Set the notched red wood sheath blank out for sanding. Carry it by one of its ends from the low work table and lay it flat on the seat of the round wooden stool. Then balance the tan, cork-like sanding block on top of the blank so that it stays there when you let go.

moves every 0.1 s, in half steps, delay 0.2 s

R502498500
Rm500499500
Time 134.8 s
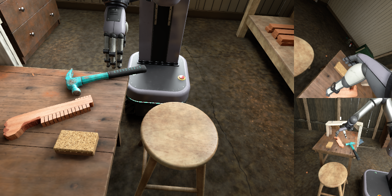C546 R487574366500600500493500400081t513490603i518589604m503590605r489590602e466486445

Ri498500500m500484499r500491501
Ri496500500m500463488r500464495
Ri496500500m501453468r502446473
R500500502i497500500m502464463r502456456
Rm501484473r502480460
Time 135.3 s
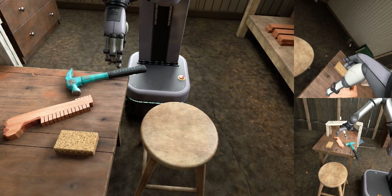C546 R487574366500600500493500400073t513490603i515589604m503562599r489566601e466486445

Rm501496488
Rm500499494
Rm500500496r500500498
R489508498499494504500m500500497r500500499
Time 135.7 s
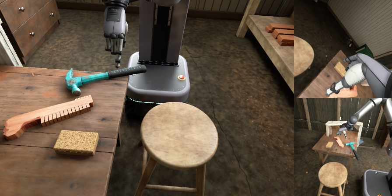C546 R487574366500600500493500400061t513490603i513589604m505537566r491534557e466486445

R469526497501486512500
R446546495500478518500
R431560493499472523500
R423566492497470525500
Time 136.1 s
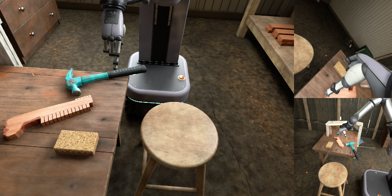C546 R484577365497600500498500400061t513489603i513589604m505537563r491534556e466486445

R421570493498468527500
R421572493498468527500
R423574492496466528500
R425578494492466528500
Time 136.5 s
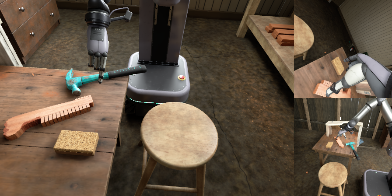C546 R471588364482598497515500401061t513489603i513589604m505537562r491534556e463491440

R429582495492466528500
R438582497489470525500
R450576497491472523500
R465558499491480516500
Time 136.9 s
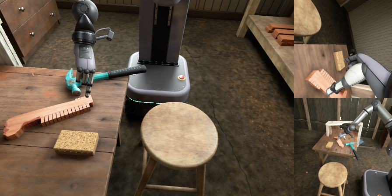C546 R458601362469594489534500406061t513489603i513589604m505537562r491534556e449504438

R482532500
hold
hold
hold
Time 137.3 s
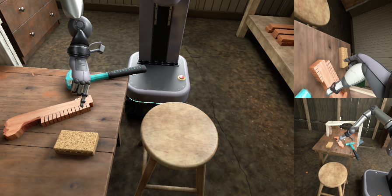C546 R452610362463591482544500410061t513489603i513589604m505537562r491534556e439516438

hold
hold
hold
R504496501
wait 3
R500504500
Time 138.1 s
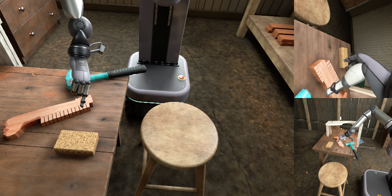C546 R452610362462591481544500410061t513489603i513589604m505537562r491534556e439516438

R500532502e487532497
R500560502e482558492
R498576502e483570487
R498570502e487566488
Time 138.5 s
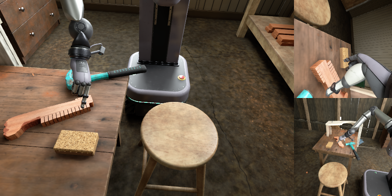C546 R452613362462591481544500410061t513489603i513589604m505537562r491534556e438517438

R500546502e492542493
Re495526497
hold
hold
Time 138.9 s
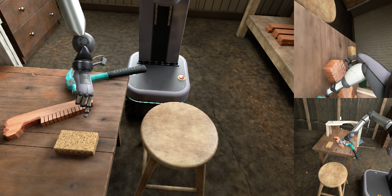C546 R452624362462591481544500410061t513489603i513589604m505537562r491534556e436528436

hold
Rt500504501i500497501
Rt500505501i500496501
hold
Rt500507501i500493501
Rt500506500i500494500
Rt500505500i500494500
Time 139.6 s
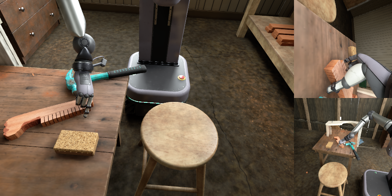C546 R452624362462591481544500410054t513494604i513585605m505537562r491534556e436529436

Rt500504500i500496500
Rt500505500i500495500
Rt500505500i500495500
Rt500501500i500495500
Rt500498500i500495500
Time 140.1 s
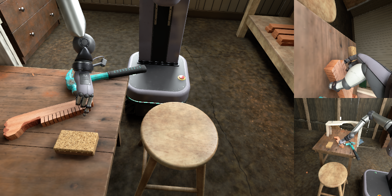C546 R452624362462591481544500410042t513502605i513576605m505537562r491534556e436529436

Ri500495500
Ri500495500
Rt500510500i500491499m500500499r500500499
Rt501526498i502478496m500500497r500500497
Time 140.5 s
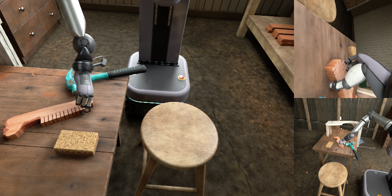C546 R452624362462591481544500410039t513502605i513570605m505537562r491534556e436529436

Rt503541492i504465489
Rt503543489i504462486m500500497
Rt504544488i506460484m500500497r500500498
Rt504543487r500500498
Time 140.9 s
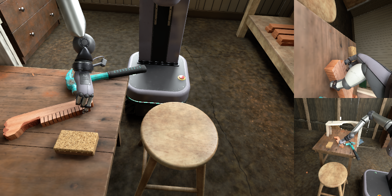C546 R452624362462591481544500410034t512505605i513567605m505537560r491534554e436529436

Ri505459484m500500497r500500498
Ri507460484r500500498
hold
Rt503542488m500500498r500501498
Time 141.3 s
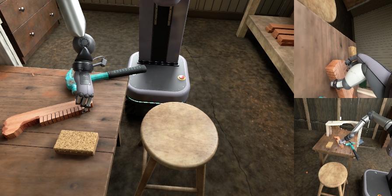C546 R452624362462591481544500410033t513506605i512567605m505537557r491534551e436529436

R500486500
R498464500
R495432497m500501498r500501498
R493400497
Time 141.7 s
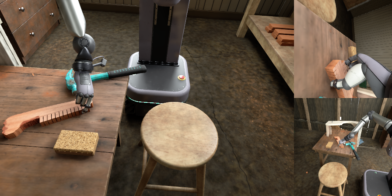C546 R452624362462591481544500410033t513506605i511567605m505537554r491535549e436528436

R491374496
R487362495e549380526
R484358493e569376526
R482356492e589380524
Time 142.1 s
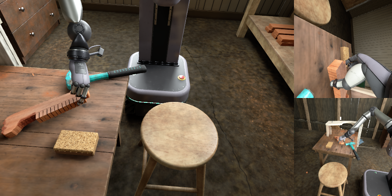C546 R451610361463591481545499411034t513506605i511567605m505538553r491535547e438516439

R479356490t501543488i507459484r500501500
R479354490
R496356491500500502500
R521362491500496502500
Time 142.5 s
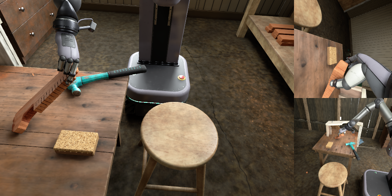C546 R448587360463591481545500410034t514506605i511567605m505538553r491536547e451496443

R558384492500486502500
R595422496500474502500e578468518
R620458496500462502500e547480516
R635484499500456502500e527488511
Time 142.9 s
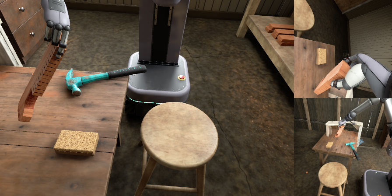C546 R449567359463591481546500411034t512506605i514567605m505538553r491536547e472484446

R641498500500454500500e515494505
R643504499498454500500e512498499
R643504499498454500500e513502493
R641506500498454500500e517506486
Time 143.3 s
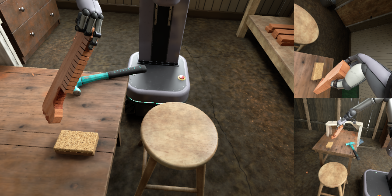C546 R471560358468591473566501425034t512506605i514567605m505538553r491536547e479481448

R641504500500454500500
R641504500500454500500
R641506500500454500500
R641506500498454500500t504542488
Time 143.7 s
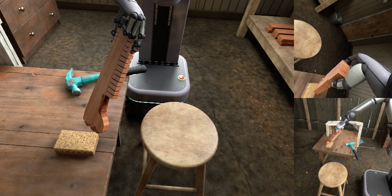C546 R492561357475591466581500442034t512506605i514567605m505538553r491536547e482482446

R637518499498454500500
R631534498498456498500e531536452
R613562500500464498500
R588590499500478498500
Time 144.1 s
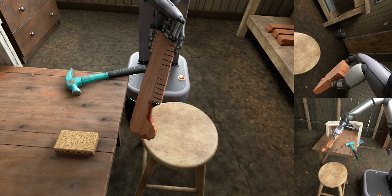C546 R519563357486591460595501469034t512506605i514567605m505538553r491536547e487485441

R558606502
R531604501
R513580501
R502546502
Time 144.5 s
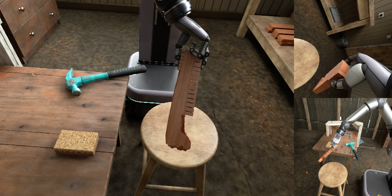C546 R535577356493591459599500484034t512506605i514567605m505538553r491536547e490493431

hold
R500502502
hold
hold
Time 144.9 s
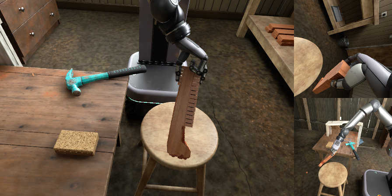C546 R536587356494591459599500484034t513506605i514567605m505538553r491536547e487500426

R503526505t504542488
R505556511
R507582523
R508590535
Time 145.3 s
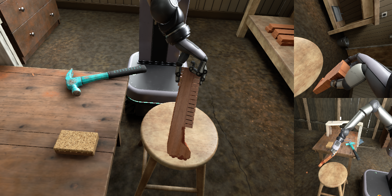C546 R537588356494591459599500484034t513506605i514567605m505538553r491536547e486501425

R514586554
R516582566
R520582571e436596477
R519586569e446608479
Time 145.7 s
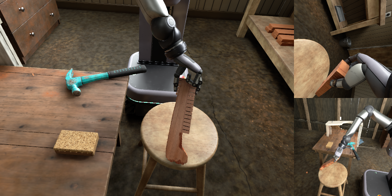C546 R538604363494591459599500484034t514506605i513567605m505538552r491536547e479511419

R518590564e456608485
R516594556e473614488
R512600546500498500500e482610492
R510602539e488612501
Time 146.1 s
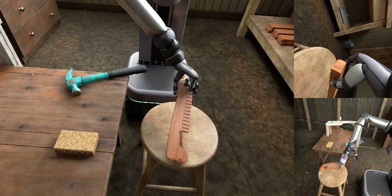C546 R541619374493591458599500484034t514506605i513567605m505538552r491536547e469528416

R507600531e495604505
R507588523
R505570515
R504548509
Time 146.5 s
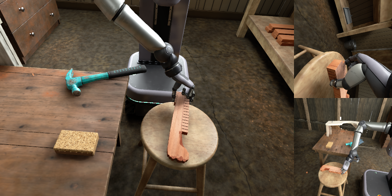C546 R543636380494591458599500485034t514506605i513567605m505538552r491536547e467547415

R501526506
hold
R500502502
hold
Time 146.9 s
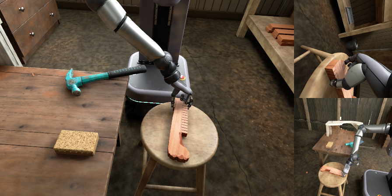C546 R543644382494591458599500485034t514506605i513567605m505538553r491536547e467556416

hold
Rt502542488
hold
R500500500
hold
R500500500
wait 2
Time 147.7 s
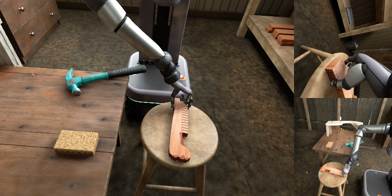C546 R543645382494591458599500485034t512506605i513567605m505538552r491536547e467556416

R500500500t501523497i502477495
R500498500t501500500i500499500
R500496500t500499500i500502500
R500492500t500498500i500503500
R498470500t500497500i500503500
R495444497500504500500t500493499i500507500m500499502r500499502
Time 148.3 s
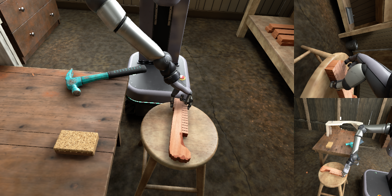C546 R543644382494591458599500485038t512504604i513570605m505538552r491536547e467556416

R485418489502516500500t500489499i500515500m500500505r500498505e479436498
R473404481504528499500t500487498i500516499m500500505r500498506
R461398474503540497500t500491499i500511498m500500505r500499505
R452398469503544497500t500496500m500500504r500499503
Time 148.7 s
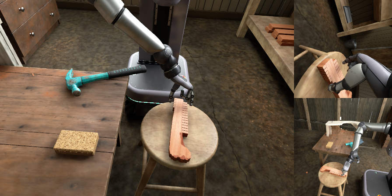C546 R542635381492591459598500480052t512495604i513582606m505537556r491535550e466550416

R445400463503548497500m500499504r500500502
R440406458505548497500e464430522
R433414455505548497500r500500501e468442523
R426424451503548495500m500500501e465454526
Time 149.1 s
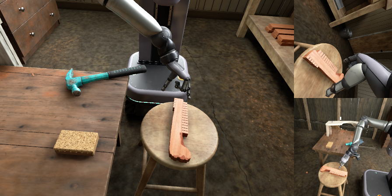C546 R533618375484592464590499456060t512489603i513587605m505537561r491534555e460537417

R418438444503548495500e465464526
R412456442503548495500
R406472437503548495500
R402486435501548496500
